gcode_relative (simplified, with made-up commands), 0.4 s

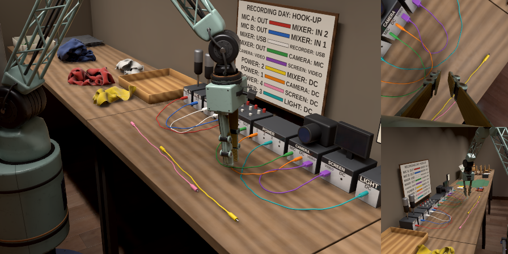R 630 -374 93, 8 -6 -99, -77 -64 -2, 26. Base. Camera 106 -1404 686, 33 86 -40, 94 -35 1

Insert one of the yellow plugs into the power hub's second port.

G91 G1 X-34.2 Y-83.5 Z-2.1 A0.1 B0.0 C-13.9 S25.5
